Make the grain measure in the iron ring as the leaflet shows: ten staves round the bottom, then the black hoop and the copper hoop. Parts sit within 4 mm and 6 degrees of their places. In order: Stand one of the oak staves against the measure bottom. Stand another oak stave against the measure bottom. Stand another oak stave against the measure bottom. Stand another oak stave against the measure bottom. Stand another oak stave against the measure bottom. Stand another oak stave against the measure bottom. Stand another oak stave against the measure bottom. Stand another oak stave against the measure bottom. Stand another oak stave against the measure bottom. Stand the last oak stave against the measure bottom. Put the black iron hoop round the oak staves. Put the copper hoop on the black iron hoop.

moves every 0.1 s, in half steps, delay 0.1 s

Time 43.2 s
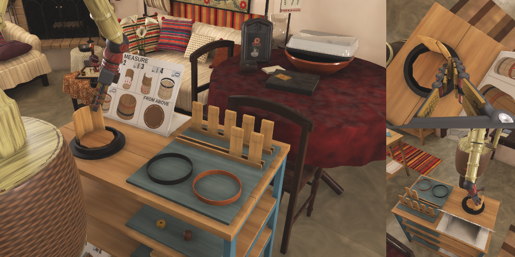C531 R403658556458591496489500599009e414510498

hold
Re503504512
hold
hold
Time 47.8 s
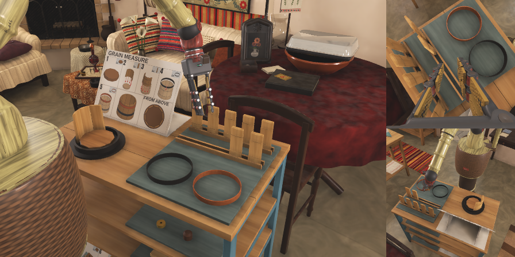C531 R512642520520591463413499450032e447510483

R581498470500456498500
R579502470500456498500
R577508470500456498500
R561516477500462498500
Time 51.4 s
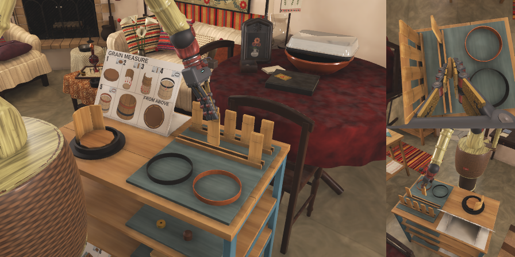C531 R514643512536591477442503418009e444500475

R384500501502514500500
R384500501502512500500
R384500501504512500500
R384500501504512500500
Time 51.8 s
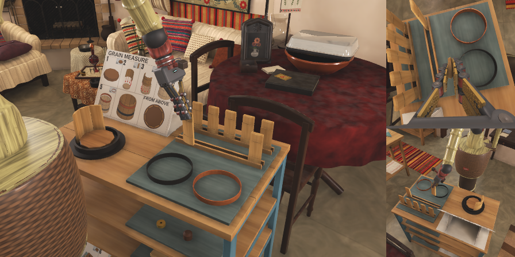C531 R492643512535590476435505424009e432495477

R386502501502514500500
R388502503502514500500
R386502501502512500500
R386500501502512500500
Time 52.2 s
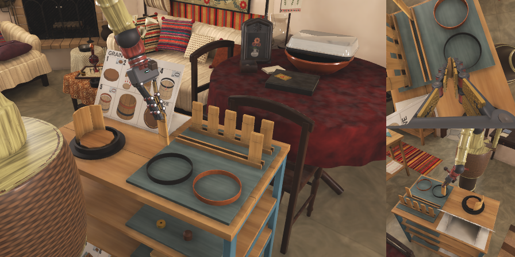C531 R469643513535590475429508430009e420492479

R386498499502512500500
R388500501502514500500
R388500501504514500500
R386500501502512500500
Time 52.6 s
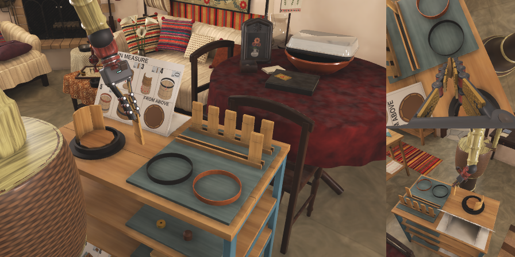C531 R446643514534590473424510436009e407490480

R386500501502512500500
R386500501502512500500
R386500501502514500500
R388500501502514500500
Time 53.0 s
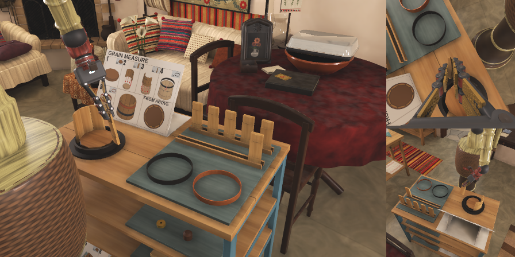C531 R424644514534590472419513442009e395490481

R388502505502512500500
R388504509502512500500
R389508519502512500500
R395514529502514500500
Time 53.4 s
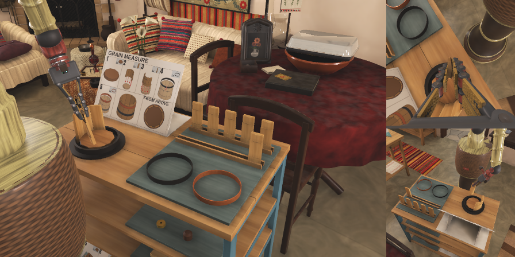C531 R401644516533590471415515449009e382491483

R418520542502514500500
R442524549502512500500
R468520541502510500500
R485514527502508500500
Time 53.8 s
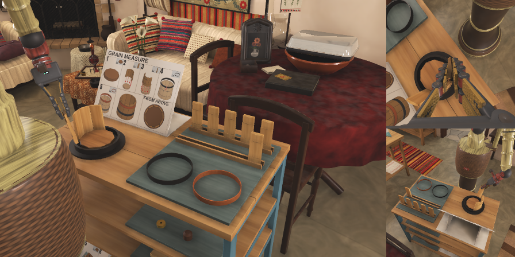C531 R384648524532589469411517457009e373497489

R497504512
hold
hold
hold
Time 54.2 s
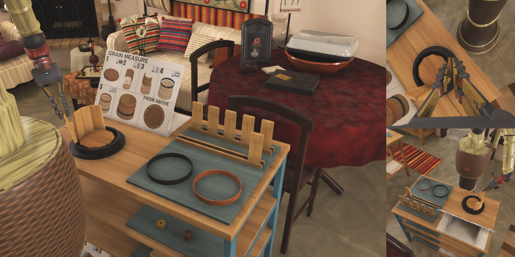C531 R382650527531590468410517460009e372500491

hold
R504500506
R511502512498502500500
R513508511
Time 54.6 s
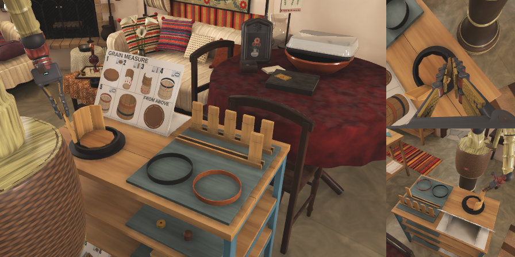C531 R382650528531590468410517460009e372501492

R510510510
R504510502
R500508498
R498504496500498502500
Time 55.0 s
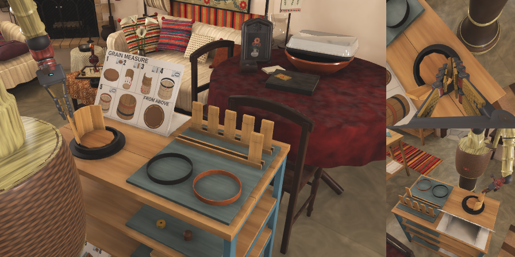C531 R384653530531589467409517461009e373503494

R500500496498500506500
R510496502497500512500
R520498505493500520500
R524502507491500522500
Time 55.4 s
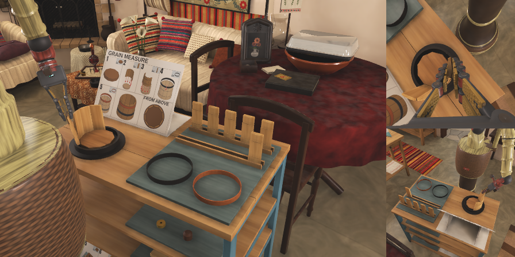C531 R384654530528590466409513461009e374504495

R520508507493500518500
R512516503496500508500
R504518500
R502516496
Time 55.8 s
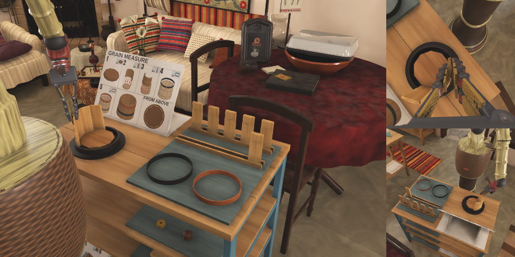C531 R388656532516591461408499460009e381506498

R500508496
R502502496
hold
hold
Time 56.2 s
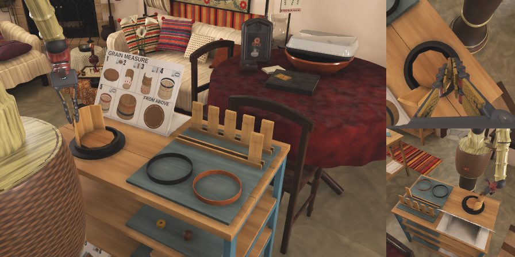C531 R388658532517591461408500460009e381508499

R502500496500500500515
hold
R502500496500500500500
hold
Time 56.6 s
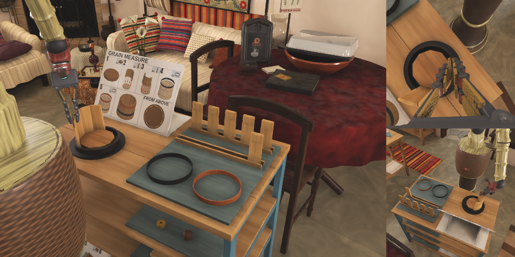C531 R388658532517591461408500460009e381509499

hold
hold
R500496496
hold
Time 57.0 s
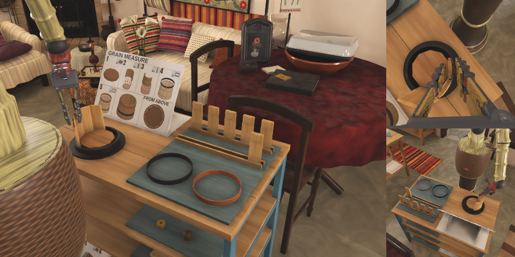C531 R388659532517590461408500460024e381509500

R500486496
R500466498
R510442496500498500508
R524422493500496500500
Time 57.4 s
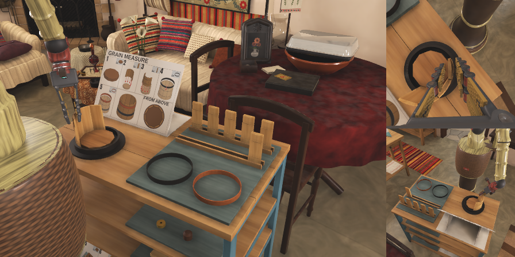C531 R388657532517590461408500460024e381507499

R551426488500494500500
R583446482500492500500
R607472477498490500500
R617488477498488500500
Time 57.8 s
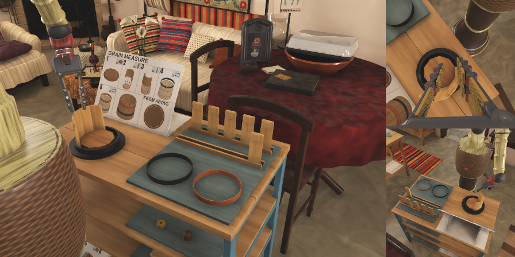C531 R397644530518591462410500457032e386497492

R617496477500486498500
R617498475500486498500
R617498475500488498500
R617496475500488498500
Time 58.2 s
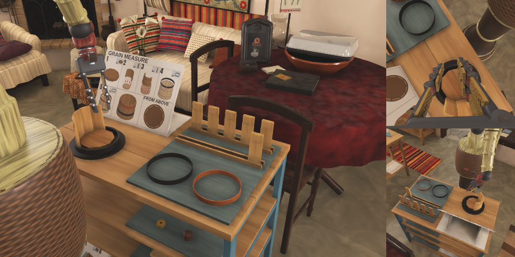C531 R421643526520591463414499449032e398495489

R617496477500488498500
R617496477500486498500
R619498477500486496500
R619498477500488496500
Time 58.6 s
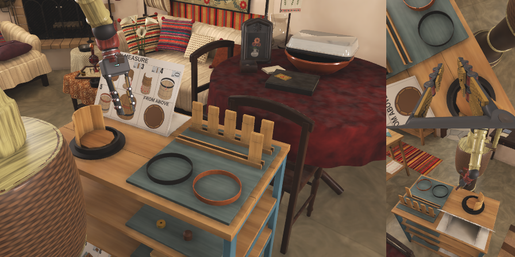C531 R444642522523591465418498442032e410494486

R617496477500488498500
R617496475500488498500
R617498475500486498500
R617498475500486498500
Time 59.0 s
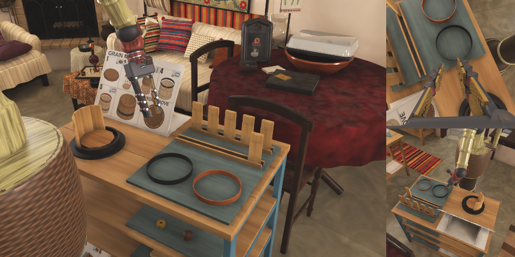C531 R467642518526591467423498436032e422495483

R619496477502488498500
R619496477502488496500
R619498477500488496500
R617498477500486498500
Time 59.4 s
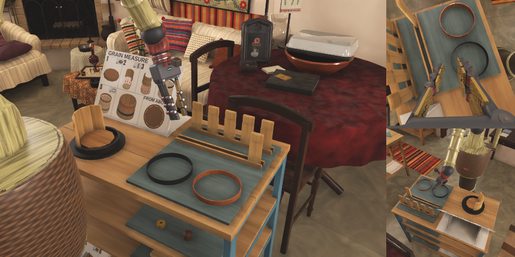C531 R491642513529591469429499430032e433498479

R617498479500486498500
R617496477500486498500
R615498475500488498500
R617496477502488496500
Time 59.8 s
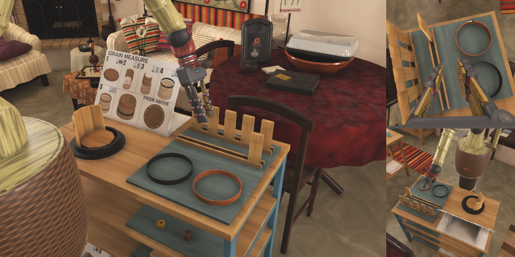C531 R514643509531591472435498424032e445502475

R617496477502488496500
R617498477500488498500
R609502479500488498500
R597510482500486498500
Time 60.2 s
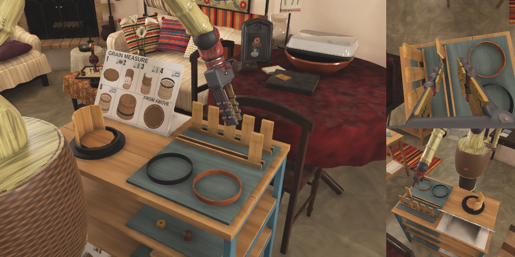C531 R538643504534591474442499419032e456507471

R571514487500488496500
R540518492500490498500
R514514499
hold
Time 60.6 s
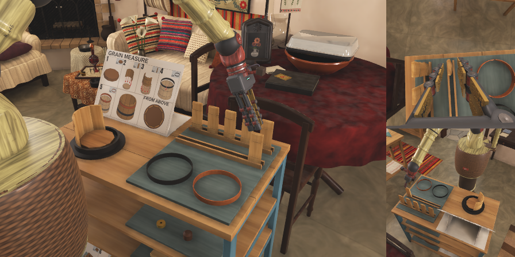C531 R553646501535591477448498415032e464514469

R498498500
hold
hold
R498512500
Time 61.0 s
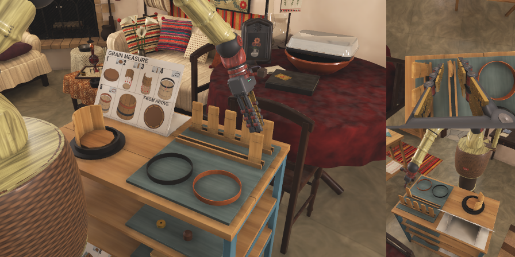C531 R554647502536590477449499414032e465515469

R496526500
R494542500
R496544500502500498488
R496540498
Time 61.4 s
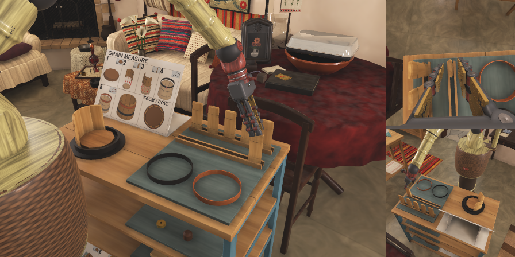C531 R554652502536590477449499414032e466519470

R496524498
R496508498
hold
hold
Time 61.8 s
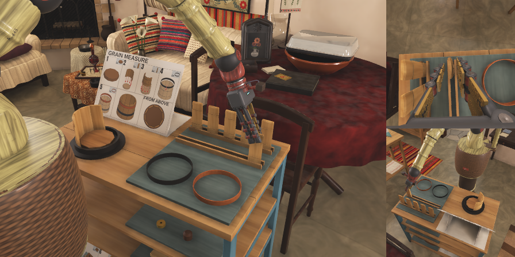C531 R554659502536590478449500414025e467523470

R498496500500498500480
R498496500
hold
hold
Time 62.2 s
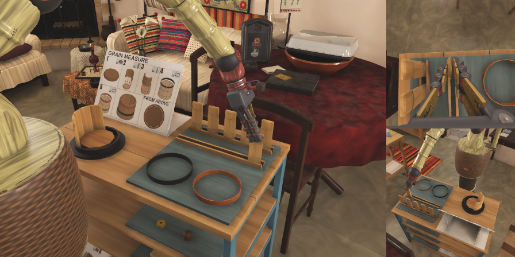C531 R554659502537590478450500414010e467523470

hold
hold
hold
hold
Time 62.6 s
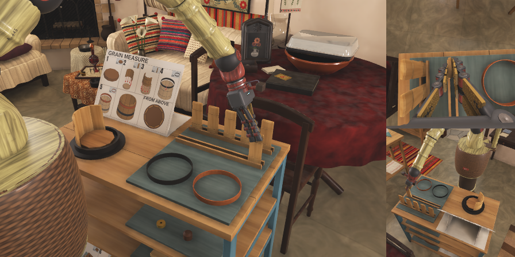C531 R554659502536591478450499414009e467523471

hold
hold
R496494500
hold
hold
R496494498
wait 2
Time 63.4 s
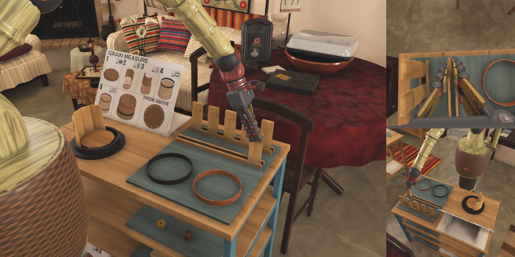C531 R554658502537590478450499414009e467523471

R498476500
R494454500500502500500
R484432505500508498500
R468428511502516498500
